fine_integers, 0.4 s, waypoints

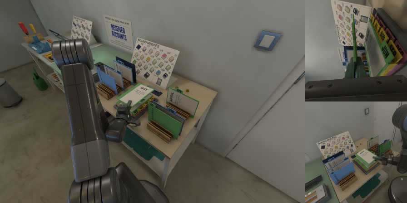R 385 -351 887, 59 -81 -6, -12 -1 -99, 3. Base. Head -44 45. Camera -111 -58 1462, 50 -49 -71, -70 -72 0
38462,-35072,88743,-7422,19262,-18736,336,0,0,0,-7729,7869

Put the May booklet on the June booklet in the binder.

40009,-35058,88432,-7425,19227,-18769,36,1,-2,-1,-7721,7870
